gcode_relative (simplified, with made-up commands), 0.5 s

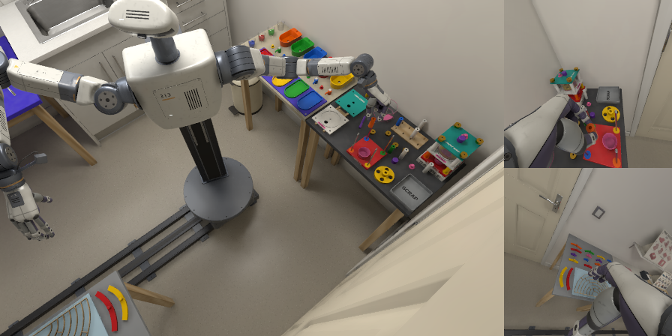R 390 -488 405, 0 0 -100, 100 0 0, 96, tips 15 -12 123, 21 106 124, 4 106 125, -13 107 122, -28 104 102. L 290 707 226, 33 -23 -92, -63 -77 -3, 4, tips 15 -33 124, 16 -60 126, 6 -45 62, -10 -42 56, -22 -42 51. Base. Camera 891 60 1276, -46 9 -88, 30 95 -6

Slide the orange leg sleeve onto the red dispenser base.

T2 G91 G1 X3.1 Y-46.0 Z-5.9 A0.0 B-0.3 C-0.8 S0.0
